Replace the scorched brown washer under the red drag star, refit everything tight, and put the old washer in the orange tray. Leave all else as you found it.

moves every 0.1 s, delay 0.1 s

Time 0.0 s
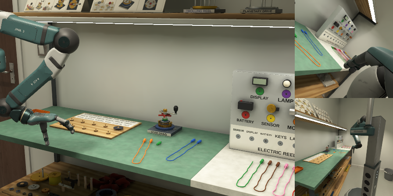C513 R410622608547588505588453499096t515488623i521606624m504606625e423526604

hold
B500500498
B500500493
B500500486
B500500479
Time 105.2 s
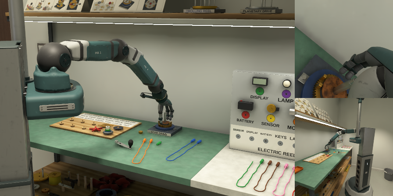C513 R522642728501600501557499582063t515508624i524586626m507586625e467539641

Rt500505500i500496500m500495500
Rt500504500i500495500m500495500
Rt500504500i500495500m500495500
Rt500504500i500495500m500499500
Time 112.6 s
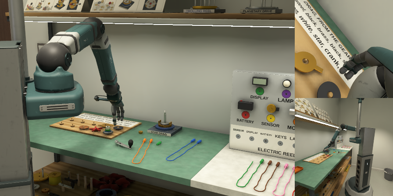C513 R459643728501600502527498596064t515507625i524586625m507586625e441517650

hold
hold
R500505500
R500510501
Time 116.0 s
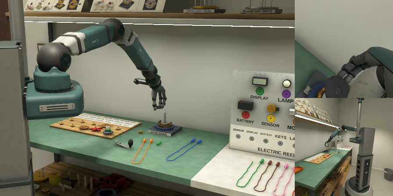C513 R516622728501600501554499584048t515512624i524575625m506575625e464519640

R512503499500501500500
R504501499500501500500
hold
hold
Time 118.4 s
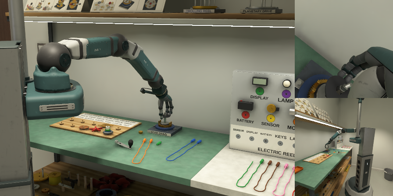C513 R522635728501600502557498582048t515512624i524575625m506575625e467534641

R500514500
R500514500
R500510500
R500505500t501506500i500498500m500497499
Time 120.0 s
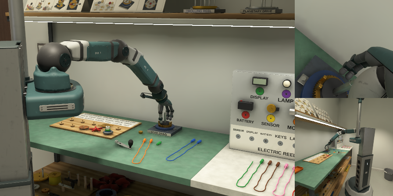C513 R522640728501600502557498582062t515508624i524584625m506585625e467538641

R466476504500495500500t500505500i500497500m500498500
R450492506499493500500t500501500i500499500m500499500
R442502508499491500500t500501500
R440506508500491500500
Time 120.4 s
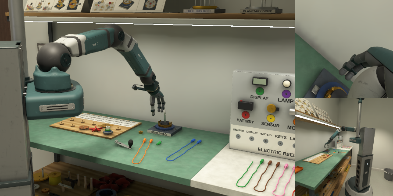C513 R508630730501600502551498586057t515511624i524582625m506583625e461523643

R440508508500491500500
R441510507499491500500
R441510508499490500500
R440510509500490500500
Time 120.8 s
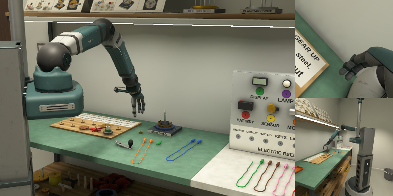C513 R483633733501600502538498593058t515510624i524583625m506583625e451518647

R440510508500490500500
R441510507500491500500
R445510507500491500500
R452510506500492500500
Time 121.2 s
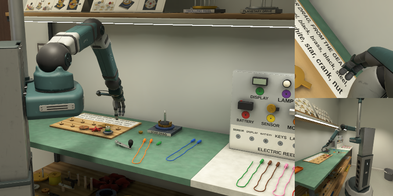C513 R457638736502600502523498597058t515510624i524583625m506583625e439519651

R465511504500495500500
R478510503500497501500
R489506502
hold
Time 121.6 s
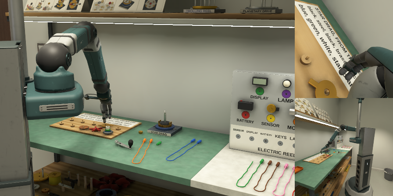C513 R442642738501600502515498599058t515510624i524583625m506583625e432522653

hold
hold
R501505500
R502510500500501500500
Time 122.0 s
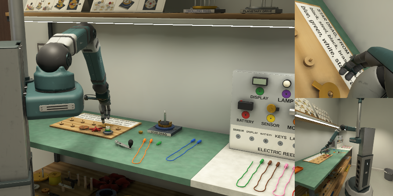C513 R441643738501600502515498599058t515510624i524583625m506583625e432522653

R502512500
R501512500
R500513499
R500510500t500505500i500495500m500495500
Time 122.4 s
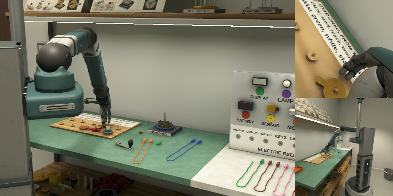C513 R442649738501600502515498599058t515510624i524583625m506583625e432527654

R500506500
Rt500505500i500495500m500495500
Rt500504500i500495500m500495500
Rt500504500i500495500m500495500
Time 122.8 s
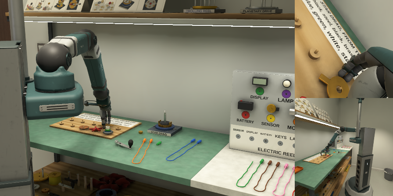C513 R442651738501600502515498599048t515514624i524578625m506578625e432530654

Rt500504500i500495500m500495500
Rt500504500i500495500m500495500
Rt500501500i500499500m500499500
Rt500506499i500499499m500499499
Rt500508499i499499499m500498499
R500499500i499497500m500497499
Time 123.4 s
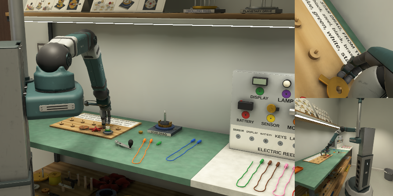C513 R442651739501600502515498599043t515515625i524573625m506574625e432530654

R500493500m500496499
R501486500
R504480499i500496499
R510477498500501500500
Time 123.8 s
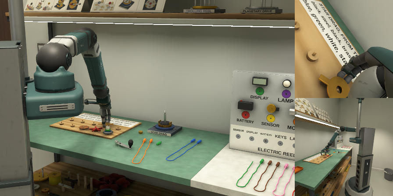C513 R442648739501600502515498599042t515517624i524573626m506574625e432527654

R525476496500504500500
R541477494500507500500
R554479493500509500500
R559482492500510500500
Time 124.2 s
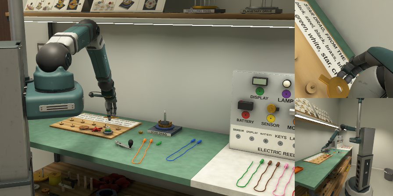C513 R452638737501600502521498598041t515517624i524573625m506574625e437518651

R561483492500510500500
R561482492500510500500
R561482491500510500500
R561483490500510500500
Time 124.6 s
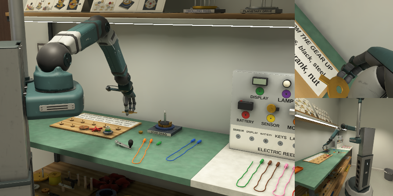C513 R478630734501600502536498593041t515517624i524573625m506574625e448515647

R561484491500510500500
R561486491500509500500
R557491491500508500500
R551496492500507500500
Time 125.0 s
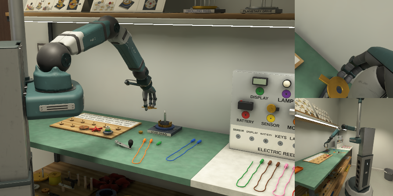C513 R504623730501600502549498587041t515517624i524573625m506574625e459516642

R538502494500505500500
R525505496500503500500
R513503497
R505501498501501499500
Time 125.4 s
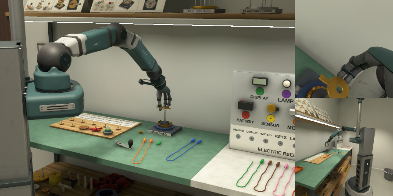C513 R521623728500600501556499583041t515517624i524573625m506574625e466523640

hold
R500499500
hold
hold
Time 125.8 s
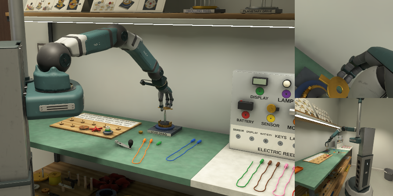C513 R522624728501600502557498582041t515517624i524573625m506574625e466524640

R500503500
R500506500500501501500
R500508500
R500509500
R499511499
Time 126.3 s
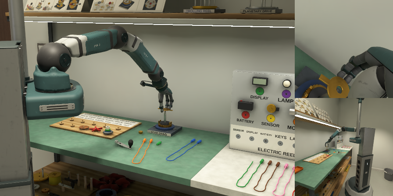C513 R522626728500600502558498582041t515517624i524573625m506574625e467526640

R499510500
R499508500
R499505499
R500503499
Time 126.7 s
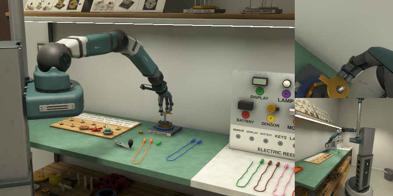C513 R522630728500600502558498582041t515517624i524573625m506574625e467529640

R501502500
hold
R501501500
R501501500
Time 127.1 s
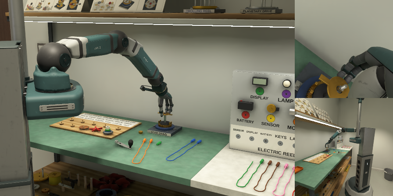C513 R522631728500600502558498582041t515517624i524573625m506574625e467530640

R501502500
R500502500
R499504500
R499507500
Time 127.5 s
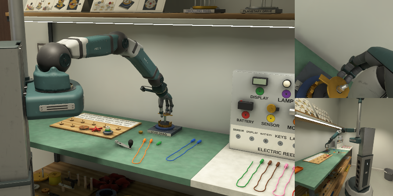C513 R522632728500600502558498582041t515517624i524573625m506573625e467531640

R500511499t501507500
R500513499
R500513500
R500512500
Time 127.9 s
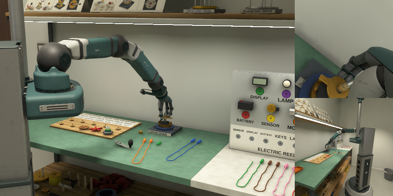C513 R522637728500600502558498582042t516517625i524573625m506574625e467535641

R500512500
R500508500
R500505500t501505499i500498500m500498500
Rt500502500i500499500m500499500
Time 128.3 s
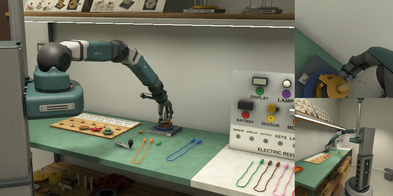C513 R522641728500600502558498582042t516516625i524573625m506573625e467540641

R500503499t500499500i500501500m500501500
Rt500497500i500503500m500504500
Rt500495500i500506500m500506500
Rt500494500i500510500m500509500
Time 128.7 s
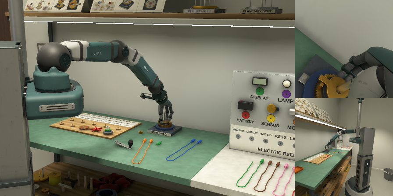C513 R522642728500600502558498582044t516515625i524574625m506575625e467540641

Rt500495500i500509500m500506500
Rt500499500i500505500m500503500
R500498500t500501500i499500500
R500491500i500499500
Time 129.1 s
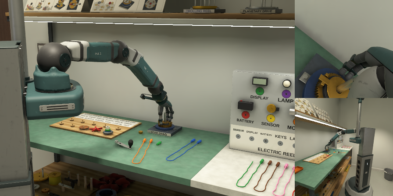C513 R522642728500600502558498582059t515509625i524584625m506583625e467540641

R500481500
R500469500i500499500
R497461499
R485463496500498500500
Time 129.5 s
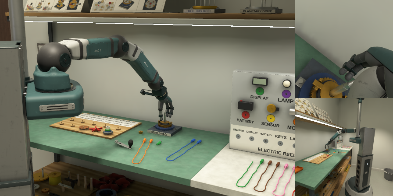C513 R522634728500600502558498582057t515511625i524583625m506583625e467533641

R471472493499496499500t500496499i500505500m500505500
R455487489499494500500
R444501486499493500500t500496500
R441510485500493500500
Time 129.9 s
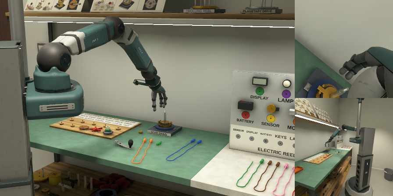C513 R510623725501600502553498585063t515508624i524586625m506586625e462514640

R440515485500492500500
R439516485499492500500
R439516486499492501500
R439516486499491501500
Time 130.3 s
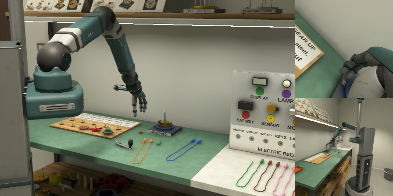C513 R485628718501600502543497590066t515506625i524587625m507587625e452505641

R441516486500491500500
R444515487500491500500
R450513489499492500500
R462510492499494501500
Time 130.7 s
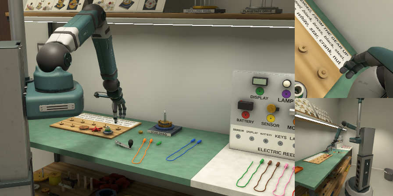C513 R459635712501600502530497595066t515506625i524587625m506587625e442504645

R474507494500496500500
R487503497500498500500
R495501499
hold
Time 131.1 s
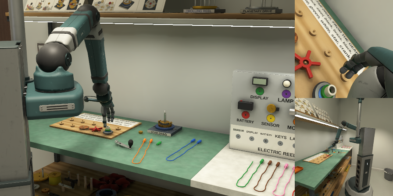C513 R448638709501600502523498597066t515506625i524587625m506587625e437504646

R499500500500500500500
R500500501
R501505502
R501511503
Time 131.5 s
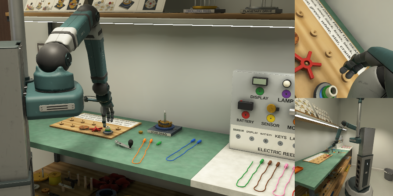C513 R447638709500600502523498597066t515506625i524587625m506587625e437504646

R501514503
R500515502
R500515500
R500515499
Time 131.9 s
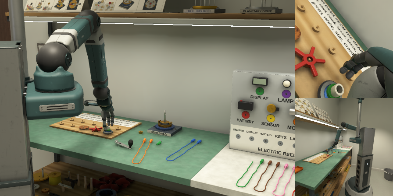C513 R448645710500600502523498597066t515506625i524587625m506587625e437510649

R500514500
R500513499t500505500i500495500m500495500
R500507500
Ri500495500m500495500
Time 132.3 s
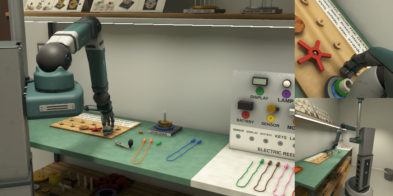C513 R448651710500600502523498597062t515508625i524585625m506585625e438515650

Rt500504500i500495500m500495500
Rt500504500i500495500m500495500
Ri500495500m500495500
Rt500504500i500495500m500495500
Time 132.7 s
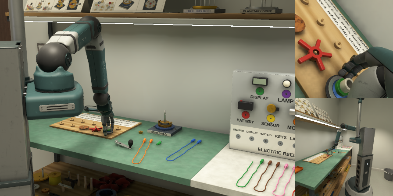C513 R448651710500600502523498597052t515512625i524579625m506579625e438516650

Rt500504500i500495500m500495500
Rt500499500i500498500m500501500
Rt500504500m500499500
R500499499t500508499i500498499m500498499
R500494500
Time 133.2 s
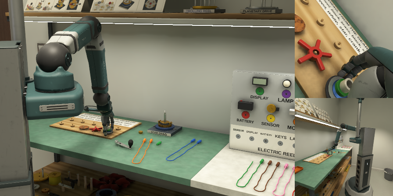C513 R448651710500600502523498597049t515512625i524576625m506577625e438516650

R501487500t500508499i499496499m500496499
R503481500i499496500
R508477502500501500500
R522477505500504500500
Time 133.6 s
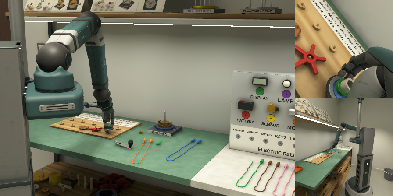C513 R449645710501600502523498597047t515514624i524576625m506577625e438511649

R537477509500507500500
R548478512500508500500
R555481512500509500500
R557482513500509500500
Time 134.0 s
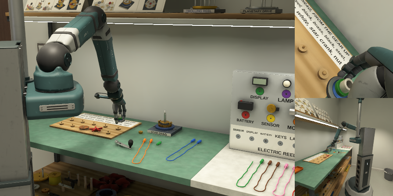C513 R465635714501600502533498594047t515514624i524575625m506577625e444506645

R557482513500509500500
R557482512500508500500
R557483512500507499500
R558484512500507499500
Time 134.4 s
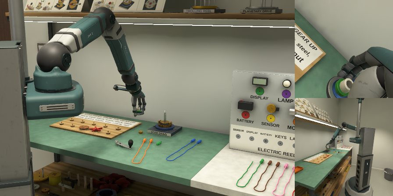C513 R490627720500600501545499589047t515514624i524575625m506577625e453507642

R558485512500507500500
R553491511501507500500
R547497510501505499500
R535501507500503499500
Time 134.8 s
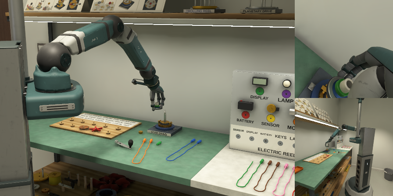C513 R513622726500600501554499584047t515514624i524575625m506577625e462515640

R523504505500503500500
R512503502
R504501500501500499500
hold
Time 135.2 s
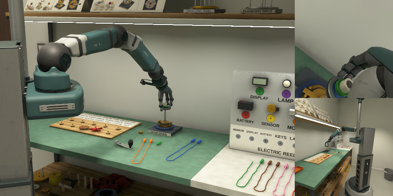C513 R522624728500600501557499582047t515514624i524575625m506577625e466524640

hold
R499501501
R499503501
R499505501
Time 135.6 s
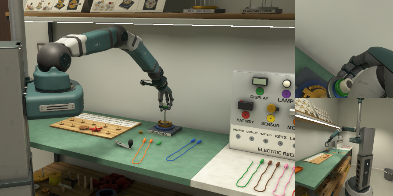C513 R522624728501600502557498582047t515514624i524575625m506577625e466524640

R499505500
R499506499
R500507499
R500506500
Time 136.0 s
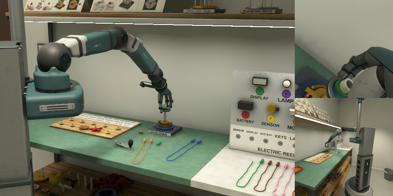C513 R522627728501600502556498583047t515514624i524575625m506577625e466526640

R500504500
R499502501
hold
R498500501
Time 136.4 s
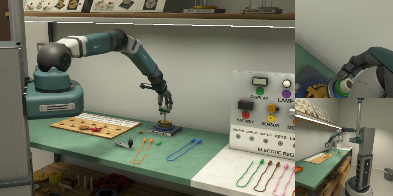C513 R522629728501600502556498583047t515514624i524575625m506577625e466528640

hold
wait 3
R501500499
hold
R501499499
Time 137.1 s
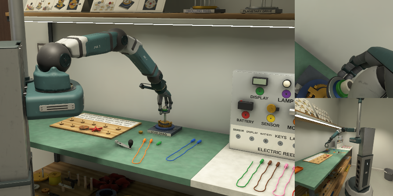C513 R521629729501600502556498583047t515514624i524575625m506577625e466528640

hold
hold
hold
R500503499
R500505499
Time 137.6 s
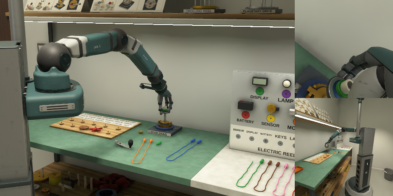C513 R522629728501600502556498583047t515514624i524575625m506577625e466528640

R500505499
R500504500
R500503500
R500502500
